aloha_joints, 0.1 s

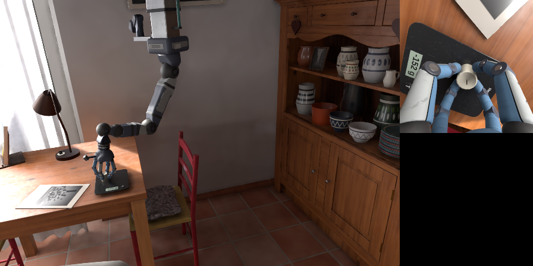R joints -76 26 85 0 -101 135, 115 472 45, 4 17 -98, 52 -84 -12, 34, tips 0 -24 146, 25 0 147, 0 26 146, -25 0 147. Torso joints 412. Base. Camera -1111 1261 788, 55 -75 -37, -82 -57 -6
[-1.331, 0.456, 1.477, -0.003, -1.757, 2.357, 0.23, 0.000, -0.024, 0.146, 0.025, 0.000, 0.147, 0.000, 0.026, 0.146, -0.025, 0.000, 0.147, 0.412, 0.000, 0.000, 0.000]

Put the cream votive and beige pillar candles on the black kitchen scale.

[-1.331, 0.455, 1.477, -0.003, -1.756, 2.357, 0.30, 0.000, -0.032, 0.146, 0.032, 0.000, 0.147, 0.000, 0.033, 0.146, -0.033, 0.000, 0.147, 0.412, 0.000, 0.000, 0.000]
